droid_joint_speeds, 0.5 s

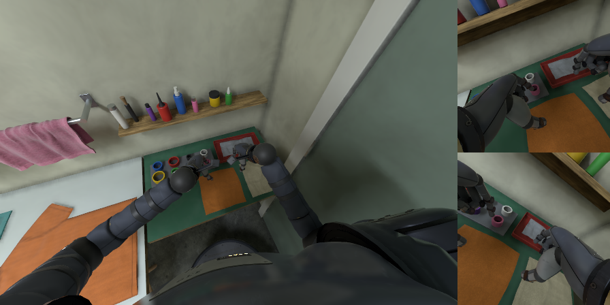R joints 3 12 -15 120 9 -80 18, 477 -143 75, 3 12 -99, 100 9 4, 48, tips 15 4 124, 15 89 125, 6 44 74, -10 41 66, -22 39 59. L joints 28 24 -61 115 4 -75 81, 466 -6 76, 8 -36 -93, -99 -11 -4, 47, tips 15 -4 125, 15 -89 126, 6 -44 74, -10 -41 66, -21 -39 60. Torso joints 730. Base. Camera 122 -16 653, 58 -14 -81, -23 -97 0

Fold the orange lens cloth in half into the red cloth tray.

[-0.29, 0.02, -0.17, 0.14, -0.16, 0.11, 0.15, 0.50, 0.000, 0.000, 0.000, 0.000, 0.000, 0.000, 0.000, 0.000, 0.000, 0.000, 0.000, 0.000, 0.000, 0.000, 0.000, -0.26, 0.21, -0.07, 0.20, -0.15, 0.07, 0.09, 0.51, 0.000, 0.000, 0.000, 0.000, 0.000, 0.000, 0.000, 0.000, 0.000, 0.000, 0.000, 0.000, 0.000, 0.000, 0.000, -0.002, 0.000, 0.000, 0.000]
